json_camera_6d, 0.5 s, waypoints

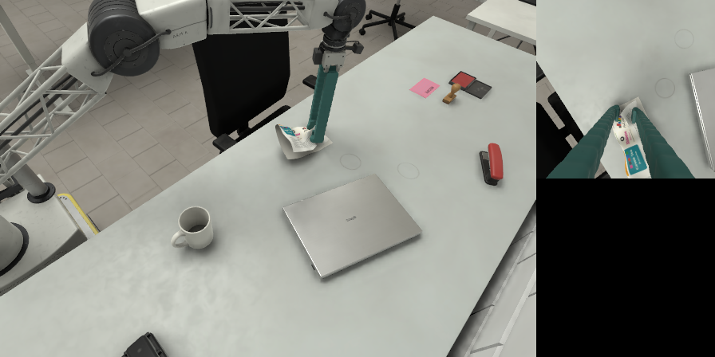R 167 -171 1091, -4 63 78, 9 78 -62, 39. Camera 1535, 4 -61 -79
{"arm": {"position": [0.167, -0.171, 1.091], "rotation": [0.995, -0.045, 0.083, 0.087, 0.779, -0.621], "gripper": 0.039}}

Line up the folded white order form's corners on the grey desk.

{"arm": {"position": [0.168, -0.169, 1.091], "rotation": [0.995, -0.046, 0.085, 0.082, 0.871, -0.484], "gripper": 0.054}}
